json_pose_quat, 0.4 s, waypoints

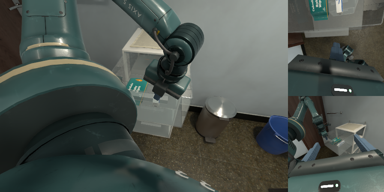R 412 -48 629, -2 100 -7, 99 3 13, 110. L 285 298 457, 5 33 -94, 45 -85 -27, 0. Camera 75 68 758, 40 59 -70, 83 -56 0
{"right": {"position": [0.412, -0.048, 0.629], "rotation": [0.456, -0.477, -0.554, -0.507], "gripper": 0.110}, "left": {"position": [0.285, 0.298, 0.457], "rotation": [0.156, -0.961, -0.222, -0.062], "gripper": 0.000}}

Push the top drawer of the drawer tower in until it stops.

{"right": {"position": [0.412, -0.048, 0.595]}, "left": {"position": [0.285, 0.298, 0.422]}}
